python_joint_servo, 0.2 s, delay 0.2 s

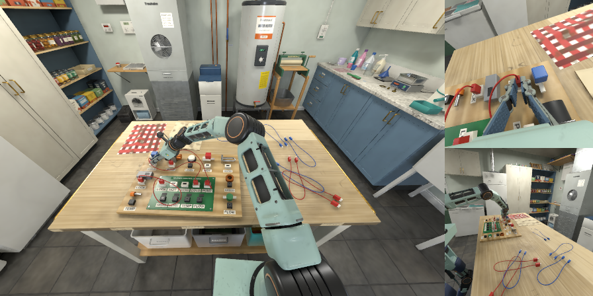R joints -13 69 40 70 20 27 95, 539 557 63, -2 76 -65, 100 2 0, 11. Torso joints 414. Base. Camera 3 140 676, 73 5 -68, 6 -100 0
arm.servo_j([-0.220, 1.197, 0.692, 1.216, 0.343, 0.477, 1.656])
arm.gripper.move(0.011)
torso.move(0.414)
base.move(0.000, 0.000, 0.000)

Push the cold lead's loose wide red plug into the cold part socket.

arm.servo_j([-0.221, 1.197, 0.691, 1.216, 0.343, 0.477, 1.656])
arm.gripper.move(0.023)
